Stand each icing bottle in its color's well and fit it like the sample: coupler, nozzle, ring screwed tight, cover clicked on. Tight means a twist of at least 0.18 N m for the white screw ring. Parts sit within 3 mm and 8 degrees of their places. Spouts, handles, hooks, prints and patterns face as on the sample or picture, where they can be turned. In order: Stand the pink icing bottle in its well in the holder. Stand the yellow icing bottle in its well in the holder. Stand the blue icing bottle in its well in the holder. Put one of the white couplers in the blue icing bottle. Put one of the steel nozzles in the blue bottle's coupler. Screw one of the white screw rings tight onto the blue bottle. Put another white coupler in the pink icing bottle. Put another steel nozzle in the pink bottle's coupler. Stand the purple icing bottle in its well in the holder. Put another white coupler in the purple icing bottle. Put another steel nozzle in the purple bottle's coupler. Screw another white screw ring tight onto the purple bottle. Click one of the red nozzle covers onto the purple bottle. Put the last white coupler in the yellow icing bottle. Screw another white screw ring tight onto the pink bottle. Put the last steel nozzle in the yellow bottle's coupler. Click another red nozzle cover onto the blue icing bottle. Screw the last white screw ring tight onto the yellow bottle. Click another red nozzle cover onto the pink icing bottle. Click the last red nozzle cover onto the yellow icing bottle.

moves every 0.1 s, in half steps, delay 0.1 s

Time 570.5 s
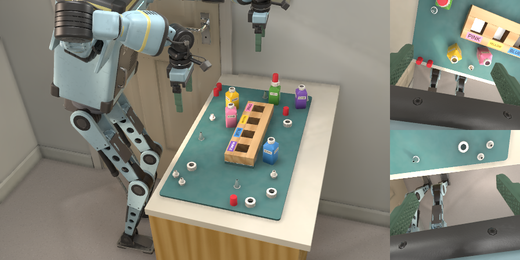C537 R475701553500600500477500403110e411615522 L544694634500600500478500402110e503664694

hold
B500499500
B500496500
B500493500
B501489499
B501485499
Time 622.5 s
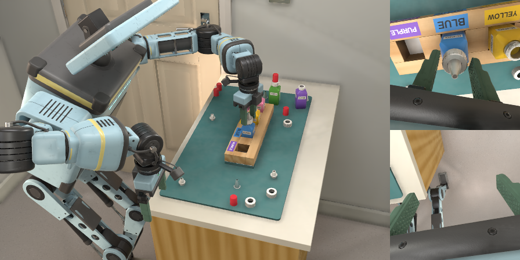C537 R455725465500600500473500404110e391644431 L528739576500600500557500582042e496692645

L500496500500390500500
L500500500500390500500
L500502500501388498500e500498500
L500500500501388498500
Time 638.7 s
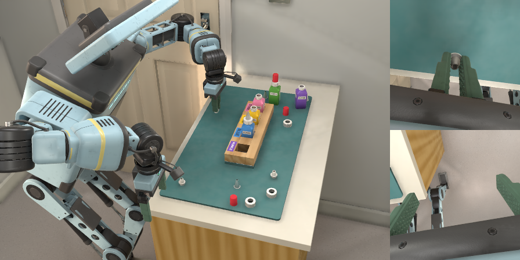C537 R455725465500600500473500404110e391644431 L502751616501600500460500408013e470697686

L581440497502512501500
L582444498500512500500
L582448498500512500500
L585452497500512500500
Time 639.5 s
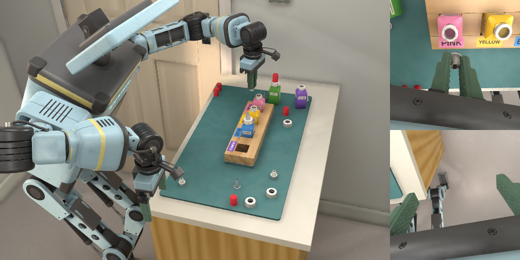C537 R456725465500600500473500404110e391644431 L536728615499600500445499417013e485690669

L519500501
L506500500
hold
hold
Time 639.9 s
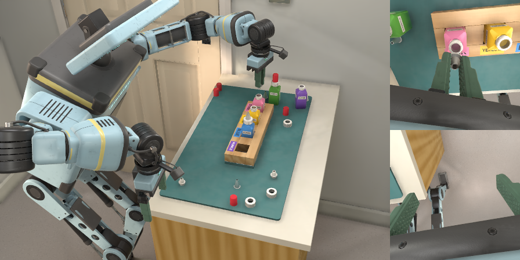C537 R455725465500600500473500404110e391644431 L541727615500600500440500420013e487688666

L499514497
L497528497
L499534497
L500532500
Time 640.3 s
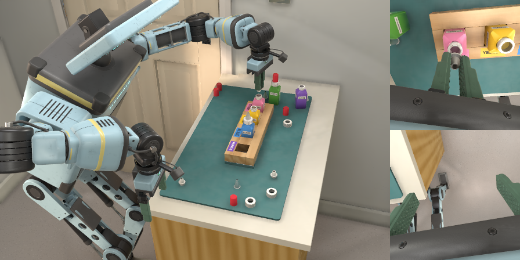C537 R455725465500600500473500404110e391644431 L541731614500600500440500420013e487689666

L500526500
L500518500
L500514500
L500510500
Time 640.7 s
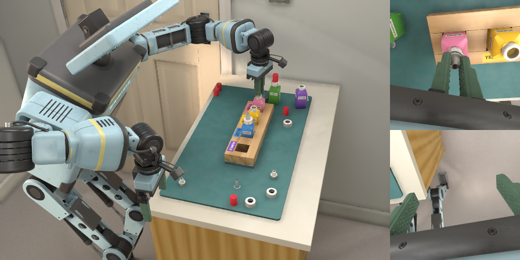C537 R455725465500600500473500404110e391644431 L541736614500600500440500420013e487692667

hold
hold
hold
L500500500500500500513
hold
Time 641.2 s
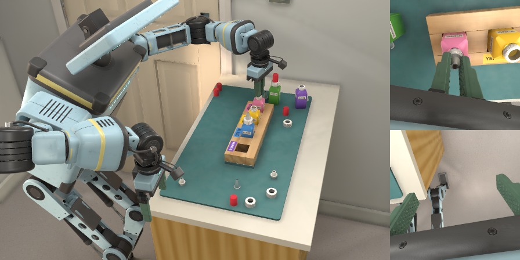C537 R455725465500600500473500404110e391644431 L541737614500600500440500420013e486692667

hold
hold
L499490502
L500474504
L507458520497500497500
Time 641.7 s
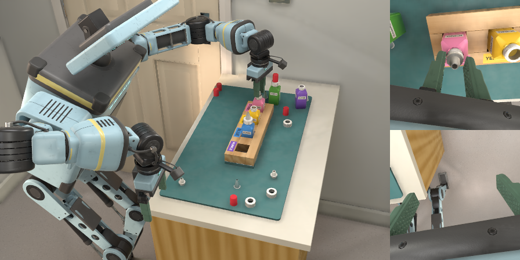C537 R455725465500600500473500404110e391644431 L541736615500600500440500420026e486692667

L514450546492500493500
L521458573492500488500
L527476590490500487500e464490548
L530496598490500487500e456496552
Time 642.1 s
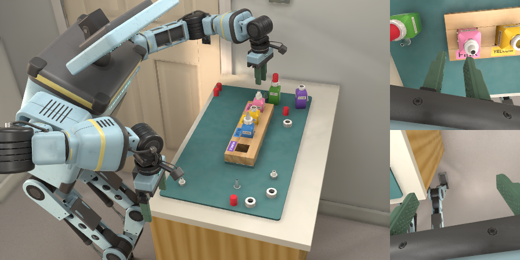C537 R455725465500600500473500404110e391644431 L544727624505600496440500420026e483689673

L530514600490500487500
L525538589492500488503
L523564573491500486500
L517580550494500489500
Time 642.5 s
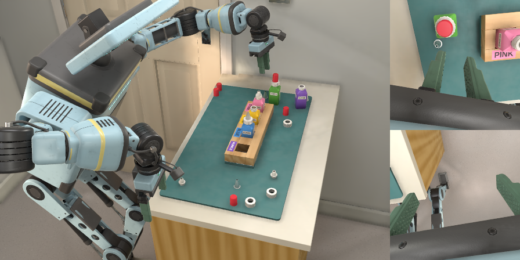C537 R455725465500600500473500404110e391644431 L550730645514598489440499420029e474690683

L508588524498500495500
L502578507
L502556501
L500534500
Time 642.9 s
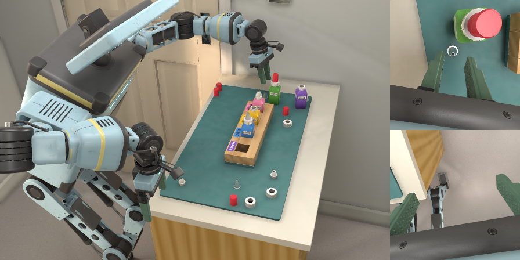C537 R455725465500600500473500404110e391644431 L552747652519597486440500420029e470696686

hold
hold
hold
hold
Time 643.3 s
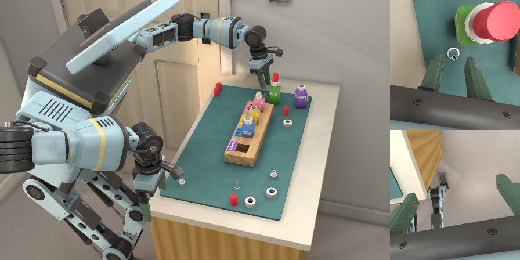C537 R455725465500600500473500404110e391644431 L552752652520597486440500420029e470697686

L500516500
L501534498
L501550498e503506497
L500554500
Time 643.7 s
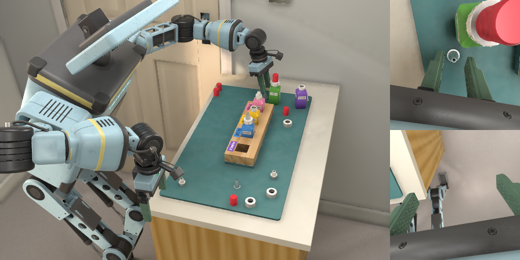C537 R455725465500600500473500404110e391644431 L552757651520597486440500420029e470698686

L502538501
L500522500
hold
L500502500
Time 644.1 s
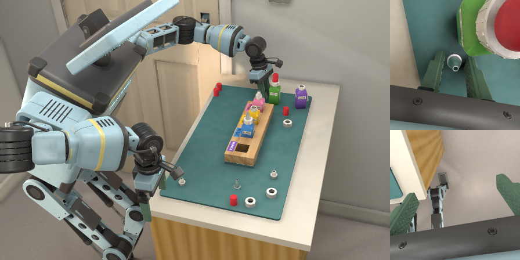C537 R455725465500600500473500404110e391644431 L553764651520597486440500420029e470700685

L500500500500500500486
hold
hold
hold
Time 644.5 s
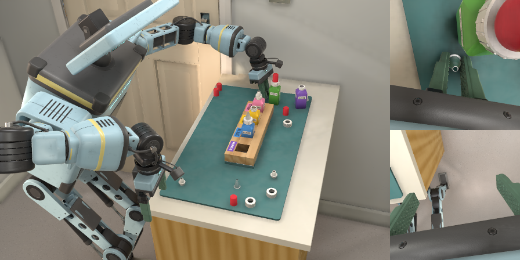C537 R455725465500600500473500404110e391644431 L553764651520597486440500420017e470700685

L500498500
L500482500
L500460500
L500432500500494500500
L499410497500488500500
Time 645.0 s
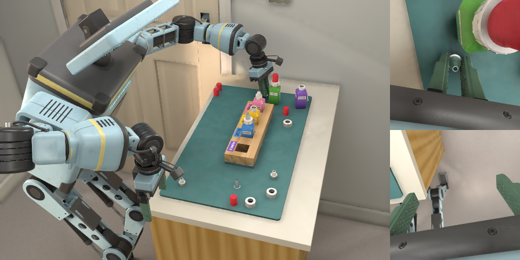C537 R456725465500600500473500404110e391644431 L553760652520597486440500420017e470699685

L494400487500486500500
L490400470500486500500
L484414447499486502500
L480430425499488502500e517478485
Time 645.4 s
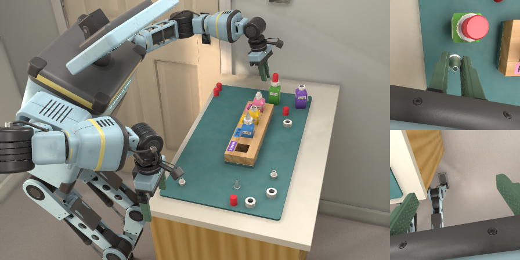C537 R455725465500600500473500404110e391644431 L551739648521597488448500414017e470694686

L475450411500488500500e523480479
L471464403500486500500
L471478405500486500500
L474484413500486500500
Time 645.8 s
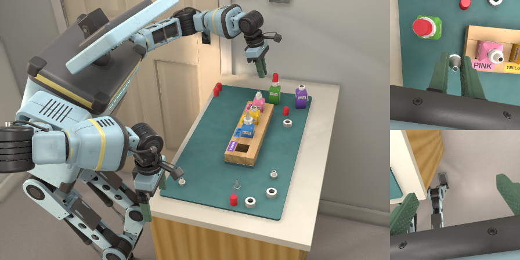C537 R455725465500600500473500404110e391644431 L546727630522597490457500410017e475690682

L481498434500486500500
L486506458499488502500
L493506480499492502500
hold
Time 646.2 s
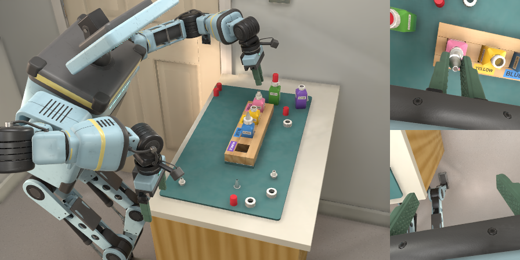C537 R455725464500600500473500404110e391644431 L542726615523597492467500406017e480690676

hold
hold
L500514500
L500528500
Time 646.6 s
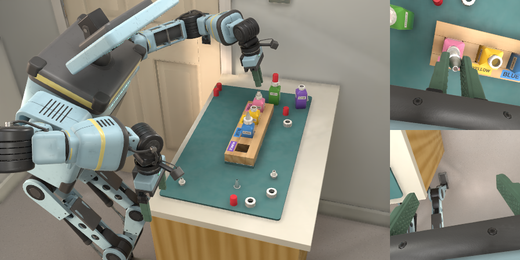C537 R455725465500600500473500404110e391644431 L541726614523597492468500405017e480690675

L500534500
L500532500
L500526500e496502505
L500520500
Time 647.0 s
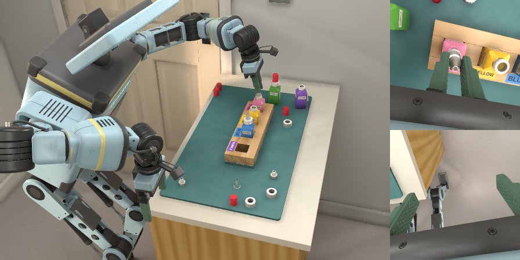C537 R455725465500600500473500404110e391644431 L541733614523597492468500405017e480693676

L500514500
L500510500
hold
L500502500
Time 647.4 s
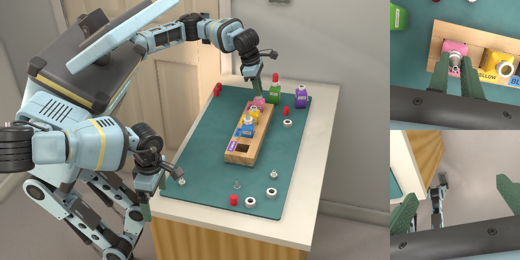C537 R455725465500600500473500404110e391644431 L541736614523597492468500405017e480693676

hold
hold
R500488500 L499500502500500500511
R500478500
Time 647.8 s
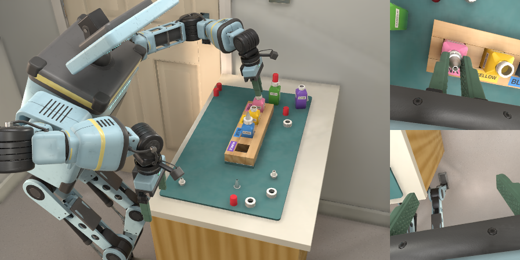C537 R455725465500600500473500404110e391644431 L541736614523597492468500405018e480693676

R500482500 L500500500
hold
hold
L500498500
L500490500
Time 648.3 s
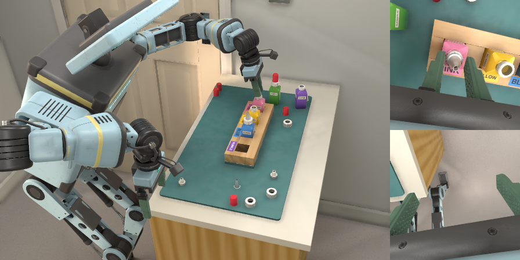C537 R456722465500600500473500404110e390643431 L541736614523597492468500405028e479693676

L500480500
L500468500503500508500
L500458500506500517500
R500500500 L500456500507500520500
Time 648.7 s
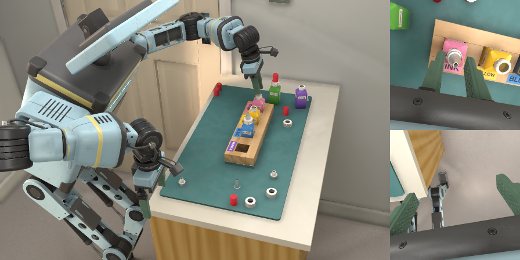C537 R455722465500600500473500404110e390643431 L541732615521598493468500405028e480692675

L498458499507500520500
L497466501507500520500
L497476501505500519500
L500488500504500512500
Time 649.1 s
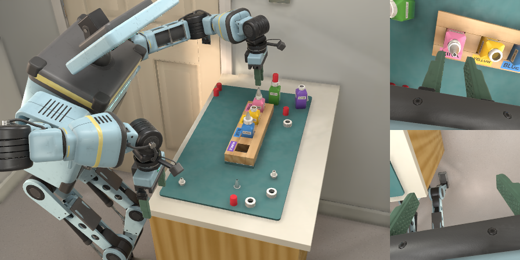C537 R455722465500600500473500404110e390643431 L541723615506600498468500405028e486688668

hold
hold
hold
B500500497
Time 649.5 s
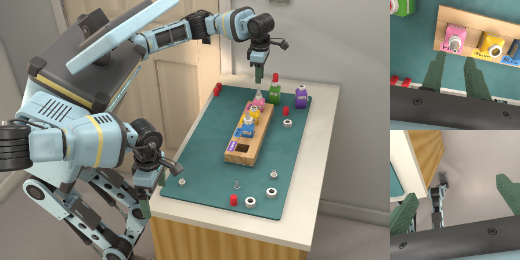C537 R455722465500600500473500404110e390643431 L541722615500600500468500405028e487687666

B500502487
B499503473
B499505459
B499507448
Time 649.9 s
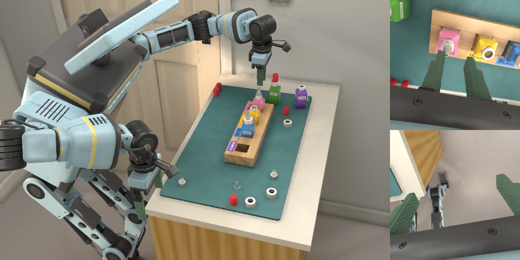C537 R451722462500600500469500405110e384643432 L543722609500600500464500407028e491687662

B499508439
B499508432
B499508428
B498509427
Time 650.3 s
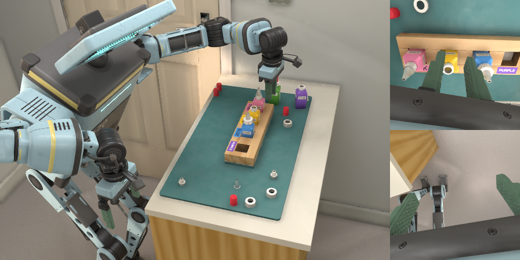C537 R432722455500600500453500412110e361643437 L549722583500600500448500415028e507687644

B498509429
B499508434
B499507441
B499506451
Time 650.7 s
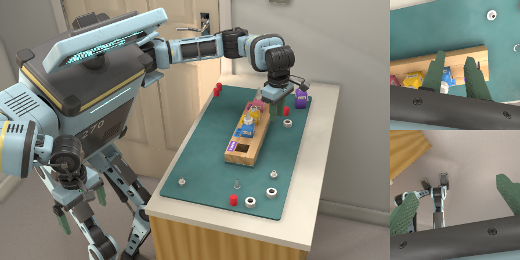C537 R408722451500600500435500424110e334643449 L549722551500600500431500428028e522687619

B499505463
B499503477
hold
hold
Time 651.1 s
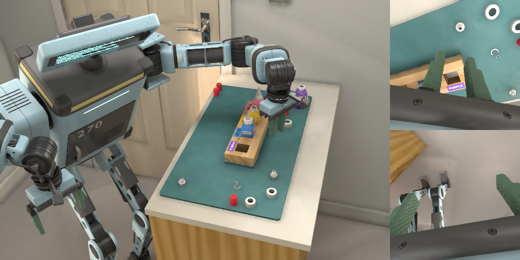C537 R394722451500600500427500432110e321643457 L546722533500600500423500436028e527687605

hold
hold
hold
L506500517500492500500
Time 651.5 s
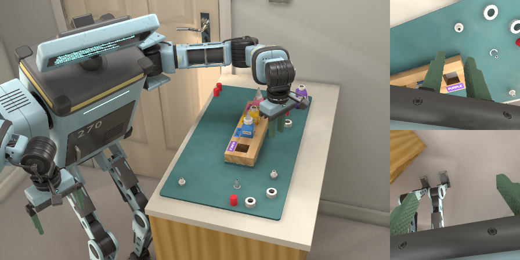C537 R394722451500600500427500432110e321643457 L546722533500600500423500436028e527687605

L515502538500482500500
L525504563500480500500
L533506581500480500500
L537506592500480500500
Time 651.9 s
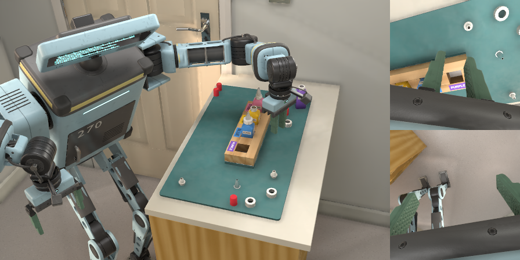C537 R394722451500600500427500432110e321643457 L549722541500600500430500429028e527687612

L537506596500480500500
L539506599502478501500
L540506600502478501500
L540506600500480500500
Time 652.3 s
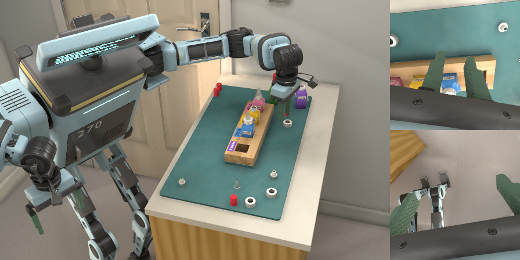C537 R394722451500600500427500432110e321643457 L557723562500600500442500419028e524689628

L539506599500480500500
L539506599500480500500
L539506599500480500500
L539506599500480500500
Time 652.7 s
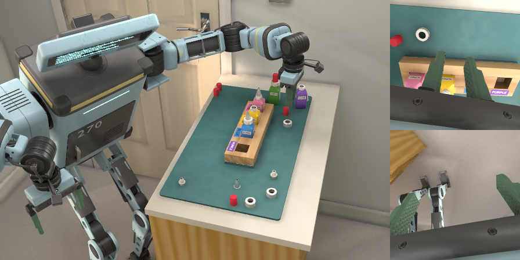C537 R394722451500600500426500432110e321643457 L566725584500600500455500411028e519689642

L539506599500480500526
L540506600500480500500
L540506600502480501500
L539508597503480499500
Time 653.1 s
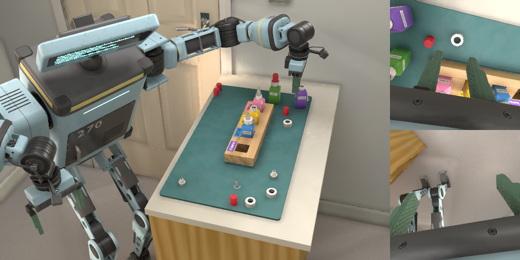C537 R394722451500600500427500432110e321643457 L574726606500600499469499405042e514689650

L537510596501478498500
L535520591500478500500
L530530576500480500500
L520536549501480498500
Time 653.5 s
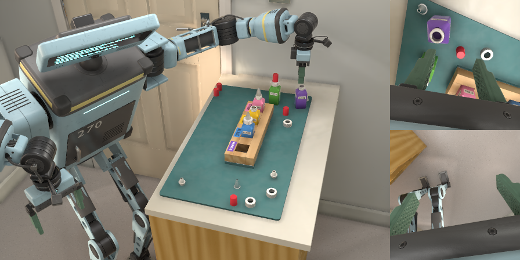C537 R394722451500600500427500432110e321643457 L582729627500600500485500401054e512688654

L510532523501482498500
L503520508500488500500
hold
hold
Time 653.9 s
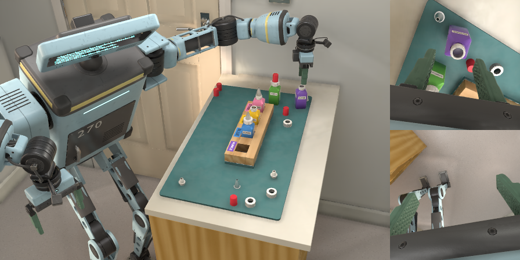C537 R394722451500600500426500432110e321643457 L585735634500600500497500400054e512689654

hold
L500516496
L501534492501498498500
L500552494
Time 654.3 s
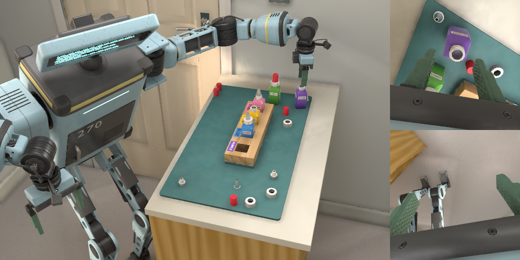C537 R394722451500600500427500432110e321643457 L585737633500600500498500400054e512689654

L499560497
L500558500
L500546500
L500532500
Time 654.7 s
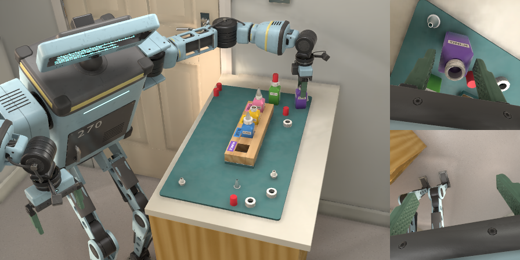C537 R394722451500600500427500432110e321643457 L585749633501600500499500400054e511691655

L500516500
L500506500
hold
L500500500500500500485
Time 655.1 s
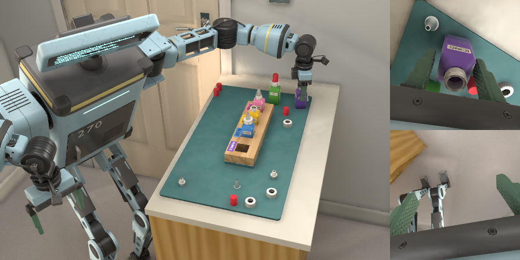C537 R394722451500600500427500432110e321643457 L585753633501600500498500400054e512691655

hold
hold
hold
L500498500
L499482497500502500500
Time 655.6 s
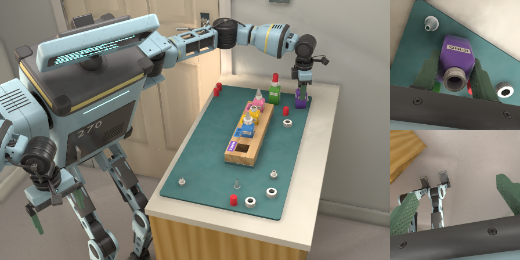C537 R394722451500600500426500432110e321643457 L585753633501600500498500400041e512691654

L496460494500506500500
L485438483500506500500
L471424469500506500500
L459424452500506500500
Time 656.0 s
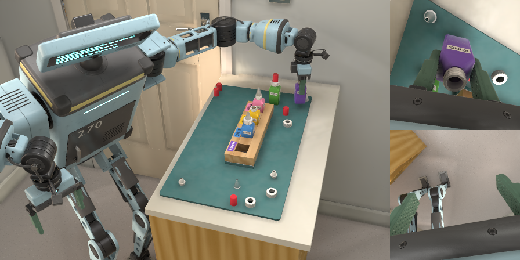C537 R394722451500600500427500432110e321643457 L583743630501600500495500400041e511690656

L449434439500506500500
L442448430499506502500
L437456424499506502500
L434462422499506502500
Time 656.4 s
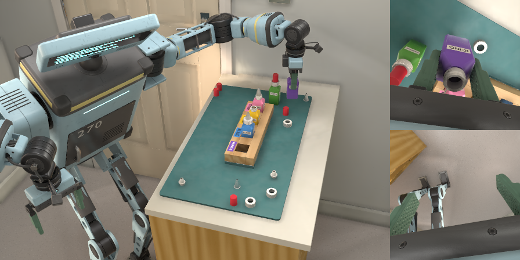C537 R394722451500600500426500432110e321643457 L572730616501600500490500400041e509688658

L432466422500506500500
L433468420500508500500
L433468420499508502500
L433468420499506502500
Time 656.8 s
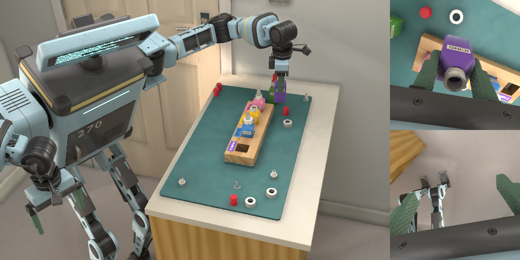C537 R394722451500600500426500432110e321643457 L557722600501600500485501401041e509688657

L433468420499506502500
L434468421499506502500e530500456
L434468422499506502500e532492452
L433468420500506500500
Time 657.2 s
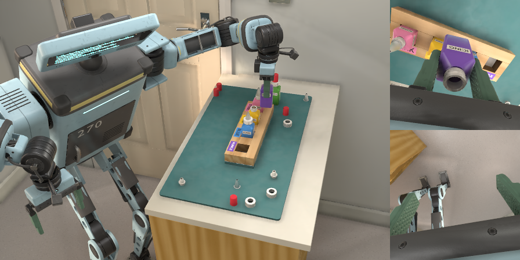C537 R394722451500600500427500432110e321643457 L543716582500600500481500402041e515688650

L433472420500506500500
L433484420500508500500
L436504423500508500500e525498437
L447538438499506502500e515502456
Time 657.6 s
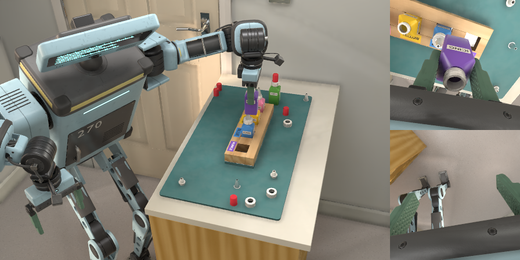C537 R394722451500600500426500432110e321643457 L528711565501600501476501403041e521688636

L462568455499506502500e507508477
L479586477499506502500
L492588493500506500500
L500570500498506499500
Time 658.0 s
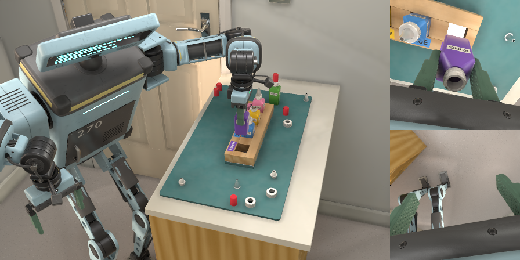C537 R394722451500600500427500432110e321643457 L521727556500600501471501404041e524690630

L502544501498506499500
L501522503500504500500
hold
L500498500
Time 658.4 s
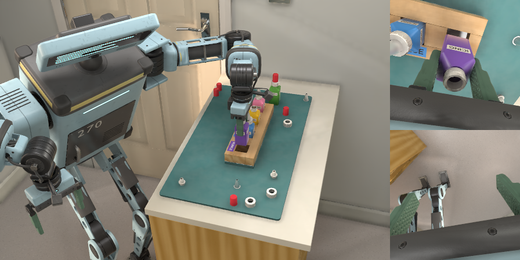C537 R394722451500600500427500432110e321643457 L521735557500600500468500405041e523693632

hold
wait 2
L501510498
L502520494
L501524496
